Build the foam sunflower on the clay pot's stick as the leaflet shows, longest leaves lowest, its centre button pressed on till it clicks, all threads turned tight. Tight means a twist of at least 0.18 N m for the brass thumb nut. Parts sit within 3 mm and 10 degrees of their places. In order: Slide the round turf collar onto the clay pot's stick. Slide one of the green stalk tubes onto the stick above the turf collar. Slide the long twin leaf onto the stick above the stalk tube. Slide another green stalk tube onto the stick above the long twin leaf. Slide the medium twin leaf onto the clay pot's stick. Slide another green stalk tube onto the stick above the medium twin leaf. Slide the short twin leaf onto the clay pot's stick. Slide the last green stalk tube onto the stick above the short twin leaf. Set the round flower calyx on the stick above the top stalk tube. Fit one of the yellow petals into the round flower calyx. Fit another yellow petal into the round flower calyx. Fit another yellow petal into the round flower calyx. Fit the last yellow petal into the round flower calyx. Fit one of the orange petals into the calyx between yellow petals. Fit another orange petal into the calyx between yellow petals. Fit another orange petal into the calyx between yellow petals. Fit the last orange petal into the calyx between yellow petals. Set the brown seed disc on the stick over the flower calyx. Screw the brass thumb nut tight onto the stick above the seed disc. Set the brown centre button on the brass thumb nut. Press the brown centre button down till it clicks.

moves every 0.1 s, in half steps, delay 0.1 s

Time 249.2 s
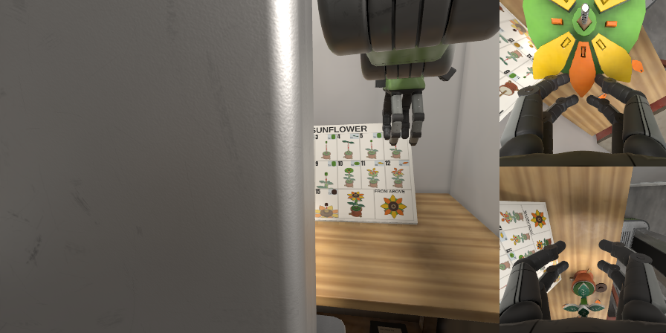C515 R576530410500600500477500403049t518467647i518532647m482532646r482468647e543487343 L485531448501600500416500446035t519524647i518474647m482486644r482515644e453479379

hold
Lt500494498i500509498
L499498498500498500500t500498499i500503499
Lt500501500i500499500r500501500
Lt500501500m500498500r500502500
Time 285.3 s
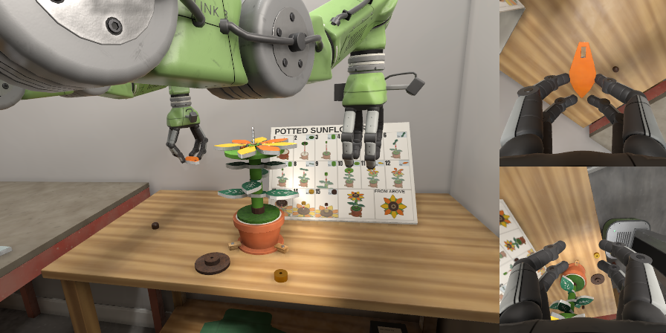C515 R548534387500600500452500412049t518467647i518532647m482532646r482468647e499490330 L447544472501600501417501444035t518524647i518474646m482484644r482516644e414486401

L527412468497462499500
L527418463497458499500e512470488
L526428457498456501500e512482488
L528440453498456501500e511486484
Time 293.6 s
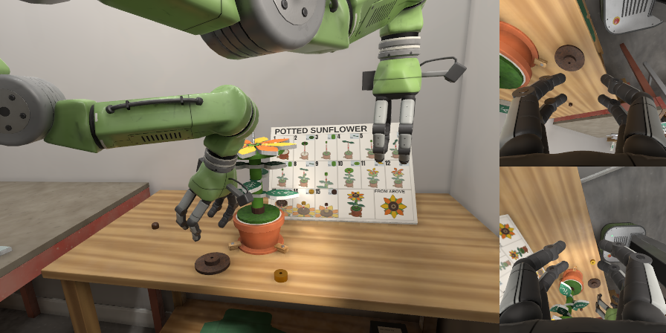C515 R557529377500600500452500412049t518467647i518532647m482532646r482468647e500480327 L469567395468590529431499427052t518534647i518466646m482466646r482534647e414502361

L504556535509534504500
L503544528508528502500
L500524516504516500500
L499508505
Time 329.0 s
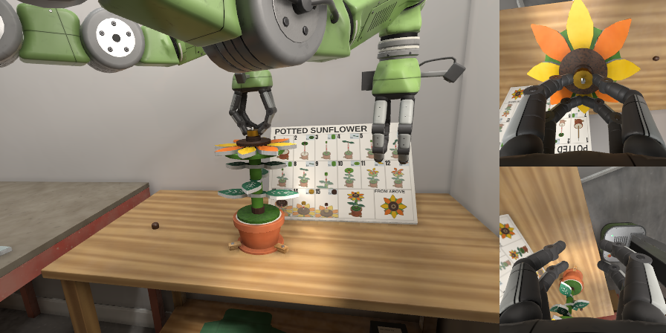C515 R557529378500600500452500412049t518467647i518532647m482532646r482468647e501483327 L499524434500600500410500544022t519519646i518481646m482495641r482505641e438476389

L508498486500618500500
L506498483500618500500
L502498483500618500500
L498498480500618500500
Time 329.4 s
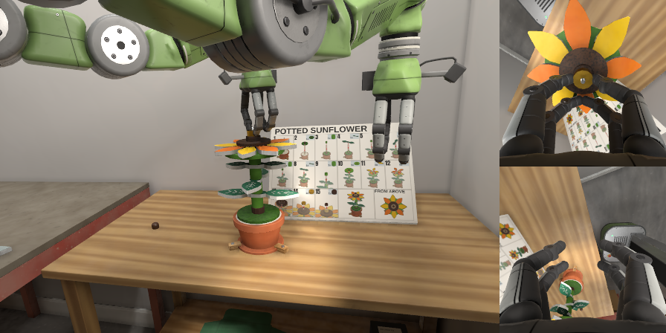C515 R557530378500600500452500412049t518467647i518532647m482532646r482468647e501483327 L502524431500600500472500596022t519519646i518481646m482495641r482505641e440479388

L493498481500618500500
L492498482500618500500
L488498484500618500500
L485498486500618500500e490504494
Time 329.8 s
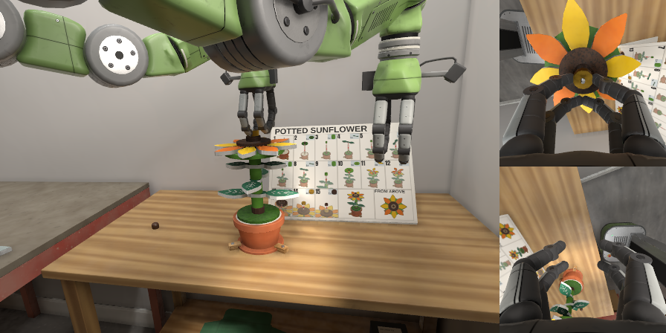C515 R557530378500600500452500412049t518467647i518532647m482532646r482468647e501483327 L501524427500600500553500585022t519519646i518481646m482495641r482505641e439483386

L482498490500618500500
L480498493500618500500
L479498496500618500500
L479496501500610500500
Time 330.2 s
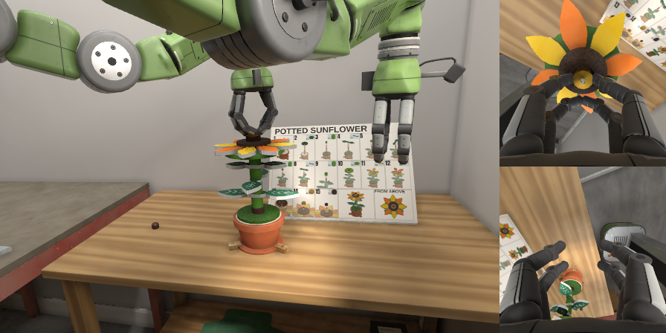C515 R557530377500600500452500412049t518467647i518532647m482532646r482468647e500482327 L498524425500600500598500518022t519519646i518481646m482495641r482505641e437485385

L485496502500572500500
hold
L496498500500504500500
hold
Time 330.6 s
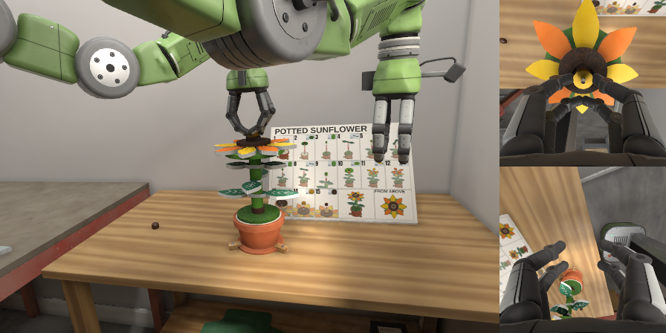C515 R557530378500600500452500412049t518467647i518532647m482532646r482468647e501482327 L496524425500600500597500475022t519519646i518481646m482495641r482505641e435488384

hold
L497496499500498500500t500483493i500524490m500512494r500488494
L500496500500488500500t500494498i500509497m500504498r500496498
L504498500500450500500t500501500i500499500m500499500r500501500
L511498498500410500500t500501500i500499500m500499500r500501500
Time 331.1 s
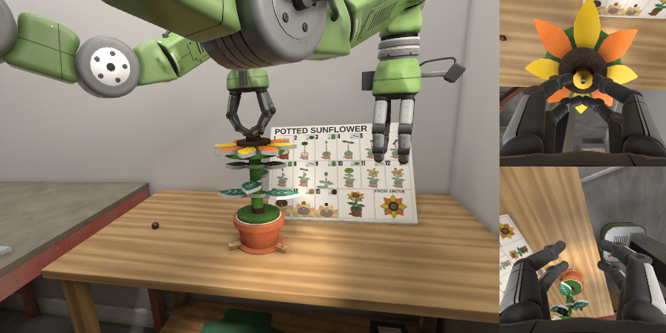C515 R557530378500600500452500412049t518467647i518532647m482532646r482468647e501482327 L496524425500600500598500482023t519520646i518480646m482494642r482506641e436487385

L514498501500388500500t500502500i500498500m500499500r500501500
L514498504500382500500t500502500i500498500m500498500r500502500
L511498507500382500500t500505500i500495500m500492501r500508501
L511498510500384500500t500505500i500494500m500487503r500513503
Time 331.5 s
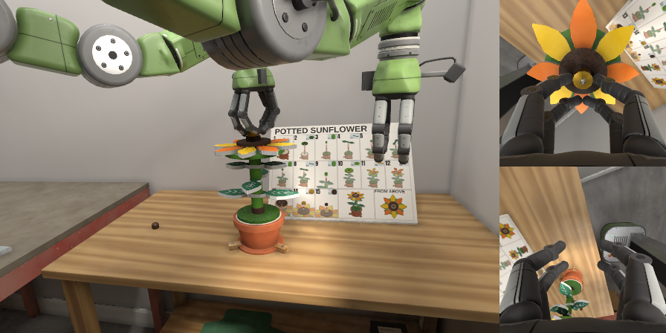C515 R557530378500600500452500412049t518467647i518532647m482532646r482468647e501482327 L500524426500600500582500557029t519523646i518477646m482492642r482508642e437483385

L508498514500384500500t500502500i500497500m500486504r500514504
L505498516500384500500m500489503r500511503
L500498516502384499500r500507502
L496498516502382499500
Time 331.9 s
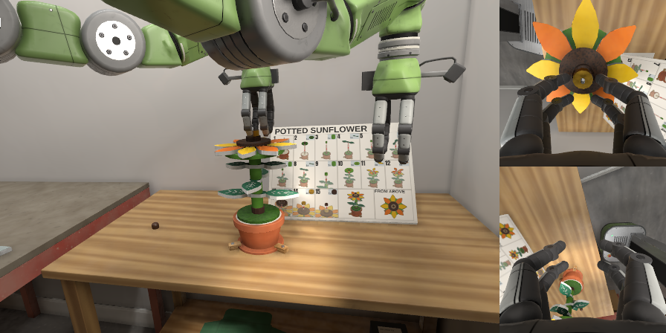C515 R557530378500600500452500412049t518467647i518532647m482532646r482468647e501482327 L502524429500600499514501599036t519526647i518473646m482477646r482523646e439477387

L491498517500382500500m500498501
L489498516500384500500
L487498513500384500500r500501500
L483500510500384500500
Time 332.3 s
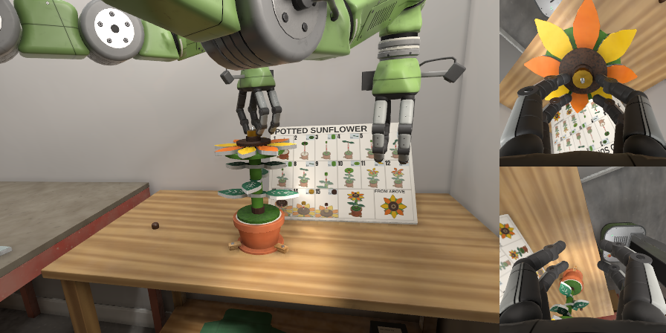C515 R557529378500600500452500412049t518467647i518532647m482532646r482468647e500482327 L501524432500600500436500577036t519526647i518473646m482474647r482525646e438473388

L481498507500384500500
L480498505500384500500
L479498501500382500500
L480498498500382500500
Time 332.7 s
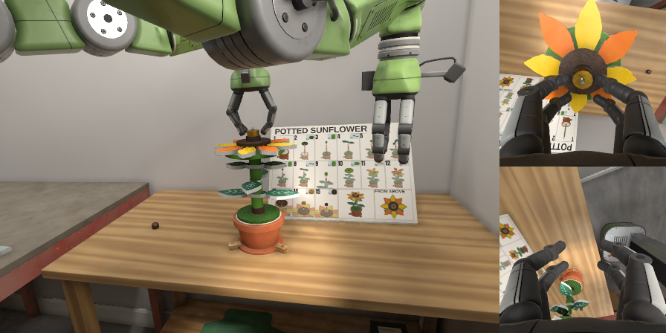C515 R557530378500600500452500412049t518467647i518532647m482532646r482468647e500482327 L497524434500600500400500504036t519526647i518473646m482474647r482526646e436469388

L482500492500384500500e487496494
L482498490500384500500e486502492
L483498487500384500500e488506491
L486498485500382500500
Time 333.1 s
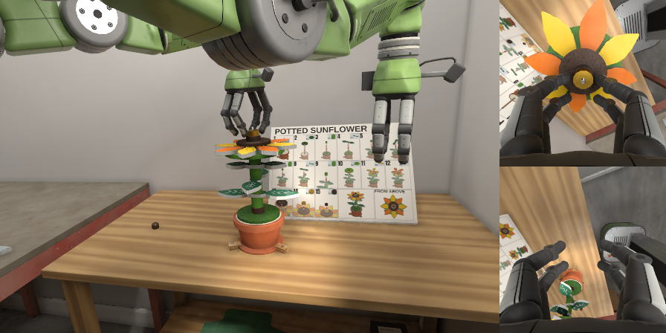C515 R557529378500600500452500412049t518467647i518532647m482532646r482468647e501482327 L494523433500600500430500429036t519526647i518473646m482474647r482526646e433467386

L490500483500382500500e492500491
L493498481500384500500e495504491
L498500480500384500500e498506492
L502498483500390500500e499500494
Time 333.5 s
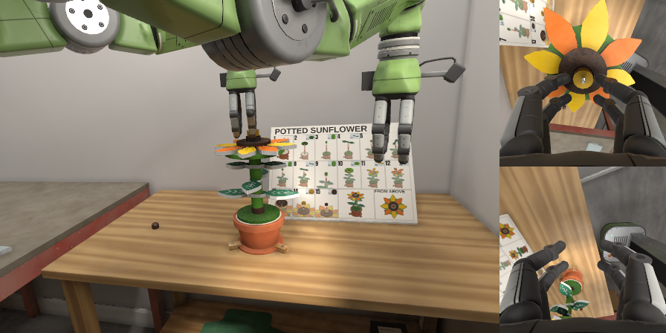C515 R557529378500600500452500412049t518467647i518532647m482532646r482468647e501483327 L493523429500600500505500400036t519526647i518473646m482474647r482526646e431468384

L500500488500428500500e501498497
Le500498500
hold
hold
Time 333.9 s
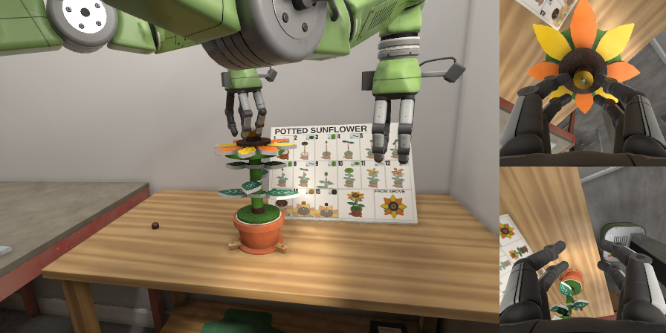C515 R557530378500600500452500412049t518467647i518532647m482532646r482468647e501482327 L493524428500600500546500411036t519526647i518473646m482474647r482526646e430467382

L497498499499502498500t500495500i500505500m500506500r500495500
L497498499499504498500t500489500i500511500m500511500r500489500
L496498500500504500500t500497499i500505499m500506498r500495499
L496498500500512500500t500491496i500514495m500514494r500487495
L494498506500550500500t500483492i500524489m500522489r500478490
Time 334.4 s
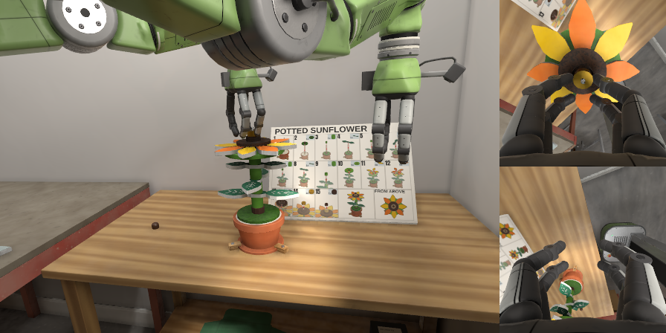C515 R557529378500600500452500412049t518467647i518532647m482532646r482468647e501482327 L493523428500600500544500410026t519521647i518478647m482482647r482519646e430468383

L494498513500590500500t500478490i500530486m500526487r500474487
L496498516500612500500m500517491r500483491
L497496515500614500500t499477491i500531486m500515493r500484493
L502496515501616497500
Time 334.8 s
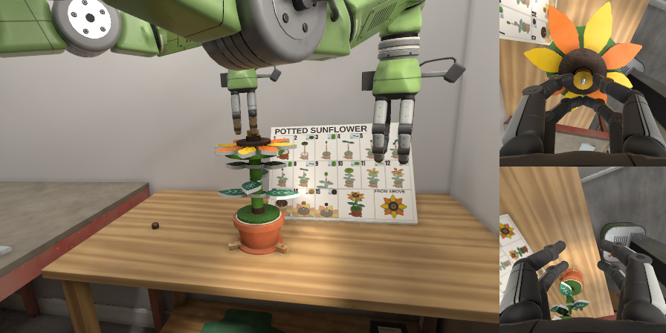C515 R557530378500600500452500412049t518467647i518532647m482532646r482468647e501482327 L493524430500600500492500400023t519520645i518480646m482495640r482506641e431469384

Re501498502 L504496514501616497500m500515493e514522515
L507496512502616499500i500531485r500484491
L509498511500616500500
Re501510502 L512498509500618500500
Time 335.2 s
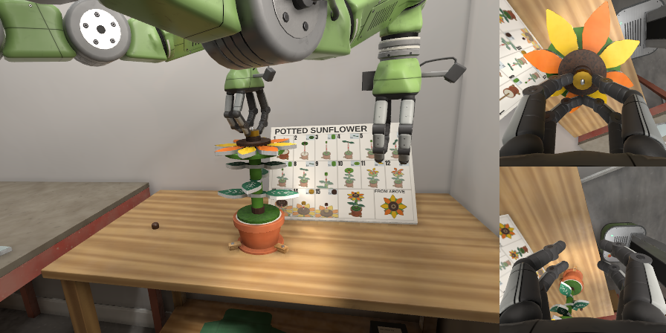C515 R557530377500600500452500412049t518467647i518532647m482532646r482468647e500482327 L495524433500600500422500438023t518519646i518480646m482495641r482506642e433473386

L515496505500616500500
L514496501502616499500
L515496498501616497500
L513498495499616498500
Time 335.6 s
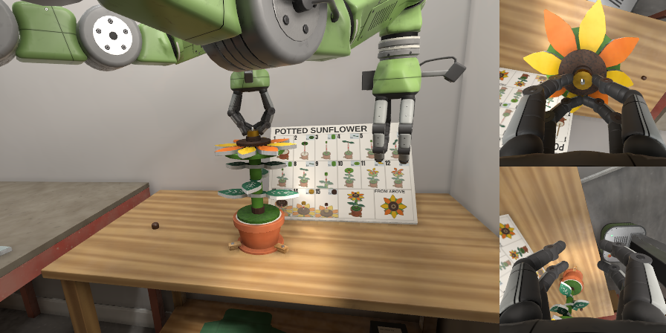C515 R557529377500600500452500412049t518467647i518532647m482532646r482468647e501483327 L498524434500600500401500516023t518519646i518480646m482495641r482506642e437476388

L513496490500616500500
L511496487502616499500
L507496484501616497500
L504496484499618498500
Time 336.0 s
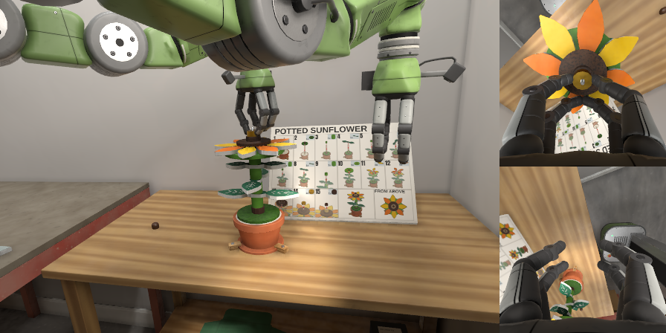C515 R557529378500600500452500412049t518467647i518532647m482532646r482468647e501483327 L500524432500600500444500583023t518519646i518480646m482495641r482506642e439478388

L501496481500618500500
L498496480500616500500
L495496480499616498500
L492496482499616498500e493508492
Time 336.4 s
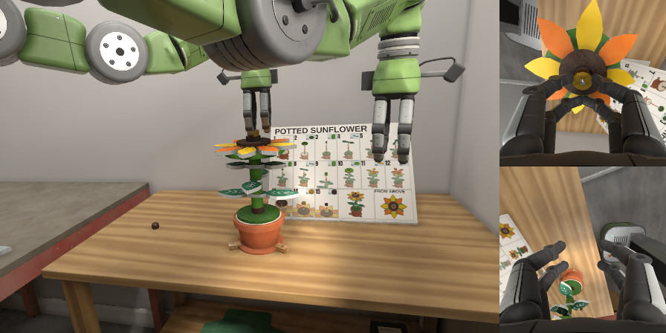C515 R557530378500600500452500412049t518467647i518532647m482532646r482468647e501483327 L501524429500600500524500597022t518518646i518480646m482495641r482506642e439482387

L487496482500616500500e490502492
L485496486500616500500
L481498488500616500500
L481496491500616500500
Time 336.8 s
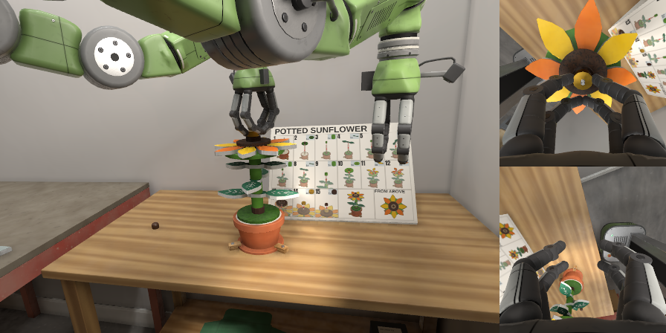C515 R557530378500600500452500412049t518467647i518532647m482532646r482468647e500482327 L499524426500600500588500548022t518519646i518480646m482495641r482506642e437484385

L481498495500608500500
L486498496500572500500
L491496496
hold
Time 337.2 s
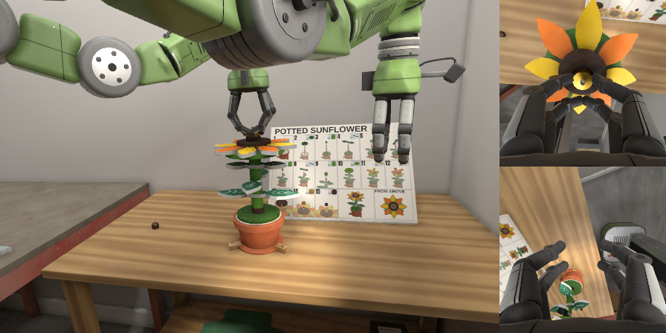C515 R557530378500600500452500412049t518467647i518532647m482532646r482468647e500482327 L496524426500600500598500480022t518519646i518480646m482495641r482506642e436487385

L495498496500500500500
hold
hold
L495496496500496500500t500483493i499524490m500512494r500488494
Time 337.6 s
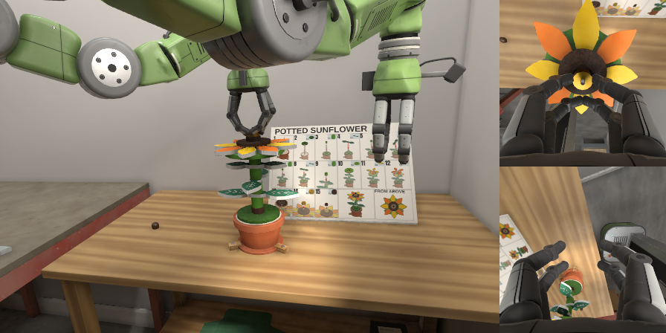C515 R557530378500600500452500412049t518467647i518532647m482532646r482468647e500482327 L496524426500600500597500477022t518519646i518480646m482495641r482506642e436488385

L497496495500486500500t500494498i500509497m500504498r500496498
L502498496500452500500t500501500i500499500m500499500r500501500
L510498497500414500500t500501500i500499500m500499500r500501500
L513498499500392500500t500501500i500499500m500498500r500501500
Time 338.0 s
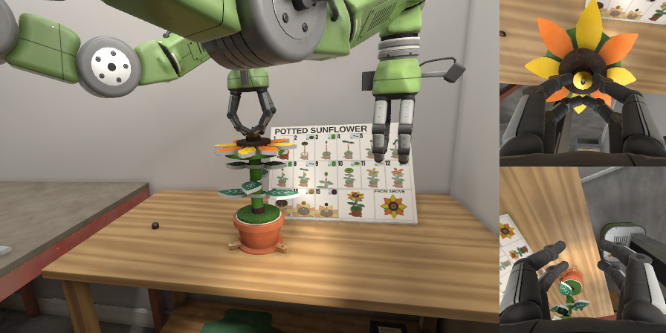C515 R557530378500600500452500412049t518467647i518532647m482532646r482468647e500482327 L497524425500600500599500490025t518520647i518479646m482494642r482507642e436487385

L514498504500386500500t500502500i500498500m500498500r500502500
L511498507500388500500t500506500i500495500m500492501r500508501
L509500511500388500500t500506500m500487503r500513503
L505500513500390500500t500503500i500498500m500486504r500514503
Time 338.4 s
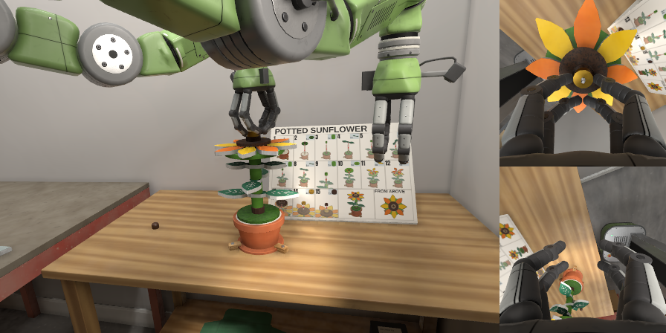C515 R557530377500600500452500412049t518467647i518532647m482532646r482468647e500482327 L500523426500600500578500563031t518524647i518477646m482491642r482510642e438482385

L504498514500390500500m500489503r500510503
L502496515500390500500t500499500m500493502r500506502
L499498514500390500500r500504501
L495498515500390500500
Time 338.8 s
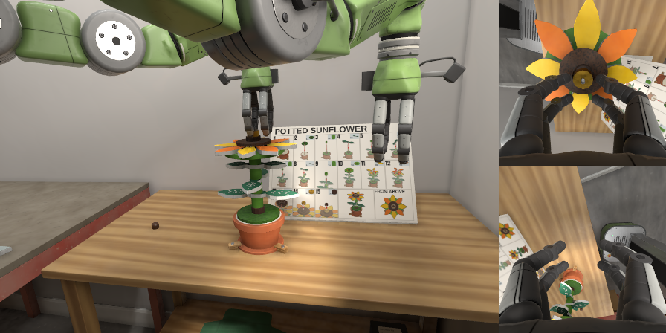C515 R557530378500600500452500412049t518467647i518532647m482532646r482468647e500482327 L502524429500600500511501599036t518527647i518474646m482476646r482524646e439477387

L490498515500390500500
L488498514500390500500
L485500511500396500500m500499500
L490498506502432499500
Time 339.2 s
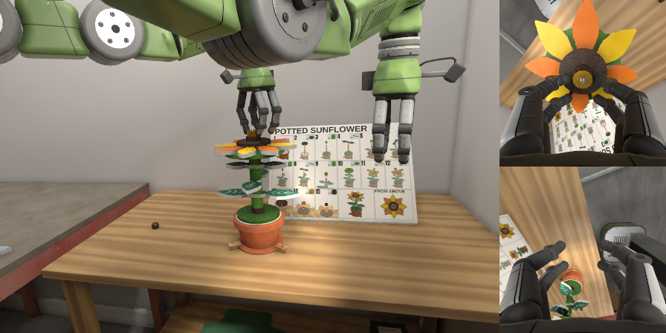C515 R557530378500600500452500412049t518467647i518532647m482532646r482468647e500482327 L501524432500600499437501578036t518526647i518474646m482475646r482526646e438472388

hold
L497498499500496500500
hold
hold
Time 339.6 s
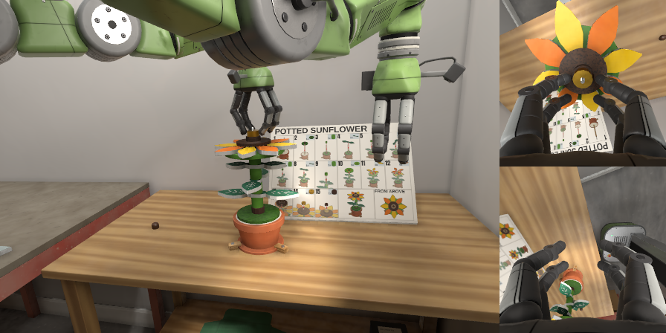C515 R557529378500600500452500412049t518467647i518532647m482532646r482468647e500482327 L500524433500600500417500556036t518526647i518474646m482474646r482526646e437471388

L497498499500502500500t500497500i500502500m500502500r500498500
L496498498500504500500t500491500i500508500m500508500r500492500
L496498498500506500500t500496500i500502500m500502500r500498500
L498498497502512499500t500493498i500510498m500510498r500490498
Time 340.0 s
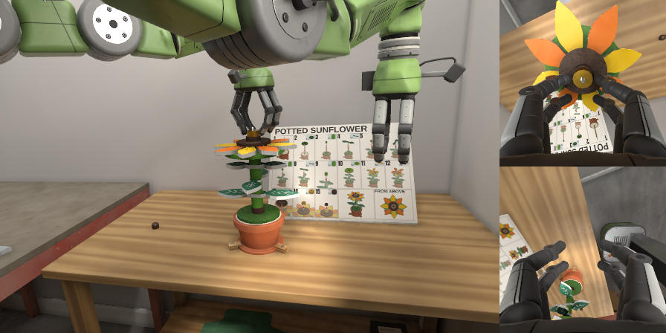C515 R557530378500600500452500412049t518467647i518532647m482532646r482468647e500482327 L500524433500600500417500556030t518523647i518477646m482476646r482524646e438471388

L503498494502546499500t500486494i500521492m500520493r500480492
L507498489500584500500t500478490i500532485m500530486r500470486
L505498485500606500500i500531485r500476488
L504498484500610500500t500477490i500532484m500516492r500484492
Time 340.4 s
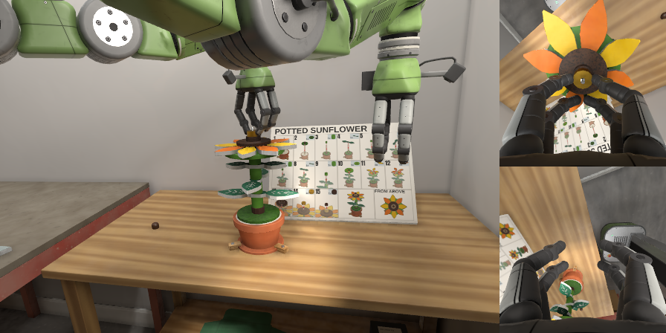C515 R557529378500600500452500412049t518467647i518532647m482532646r482468647e500482327 L501524432500600500439500579022t518519646i518481646m482494641r482506640e438472388

L501498481500612500500
L496496481500612500500
L493498481500610500500
L490498483500610500500
